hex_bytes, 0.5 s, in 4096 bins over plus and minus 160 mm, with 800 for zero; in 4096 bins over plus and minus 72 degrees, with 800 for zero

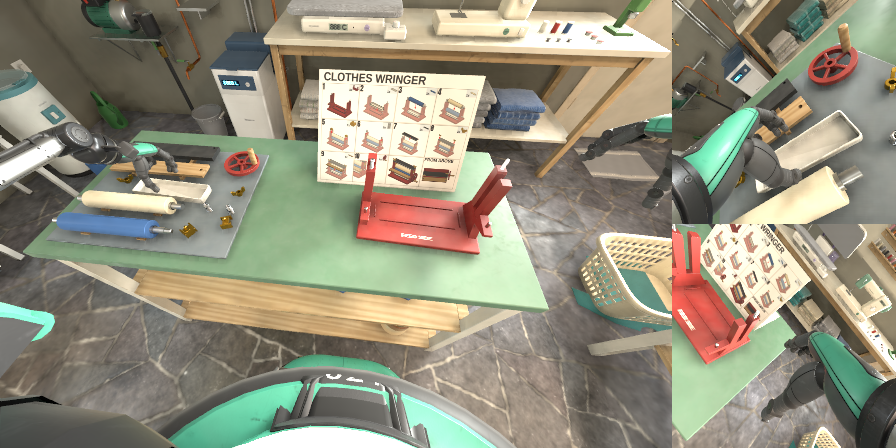R 479 293 303, -1 100 0, -26 0 97, 96, tips 15 -12 123, 21 106 124, 4 106 125, -13 107 122, -28 104 102. L -493 477 498, 0 100 -1, -17 -1 -99, 64, tips 15 -7 124, 24 -86 125, 6 -87 125, -10 -41 66, -21 -39 59. Base. Head 6 50. Camera 545, -1 82 58, 100 1 0

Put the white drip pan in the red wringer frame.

7FD7FF8048008008000008008008008008008008008008008008008008008008007EC8099DD81080C7F26C98017AD80080183D7FF80083E800800800800800800800800800800800800
